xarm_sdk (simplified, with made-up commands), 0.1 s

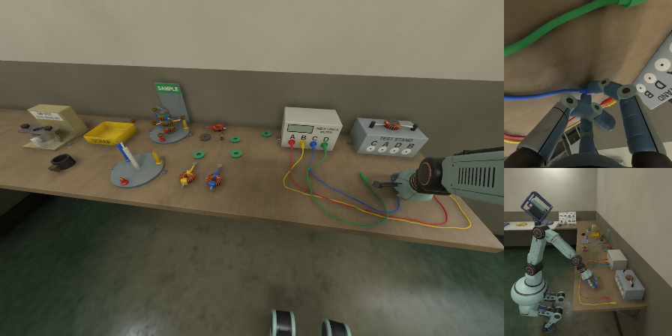R 524 -219 831, 52 -32 -79, 67 -40 62, 18, tips 0 28 99, 11 3 142, -12 3 143. Base. Camera 100 222 1279, 70 11 -70, 15 -99 0
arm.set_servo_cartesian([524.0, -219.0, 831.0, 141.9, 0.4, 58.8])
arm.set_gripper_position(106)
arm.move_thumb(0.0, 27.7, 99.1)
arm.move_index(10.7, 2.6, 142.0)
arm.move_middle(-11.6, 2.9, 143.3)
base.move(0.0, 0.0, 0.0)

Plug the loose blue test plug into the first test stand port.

arm.set_servo_cartesian([528.7, -218.7, 857.9, 141.8, 0.3, 61.0])
arm.set_gripper_position(17)
arm.move_thumb(0.0, 27.6, 99.1)
arm.move_index(-2.2, 1.9, 135.3)
arm.move_middle(1.6, -0.7, 136.3)
